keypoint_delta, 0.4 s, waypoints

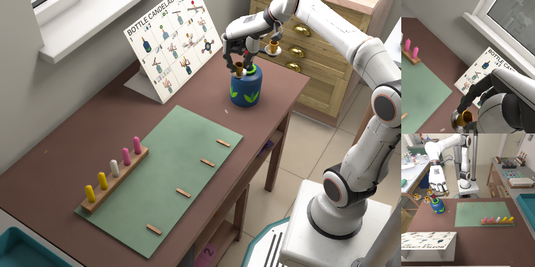R 130 907 1092, -1 100 0, -93 0 38, 0, tips 5 51 177, 37 80 178, 9 63 98, -14 59 88, -31 57 80. Camera 1934, 1 75 66, 100 -1 0

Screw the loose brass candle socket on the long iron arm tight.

R500500500504501498495501501t518511496i491491495m500500500r500500500l501500500
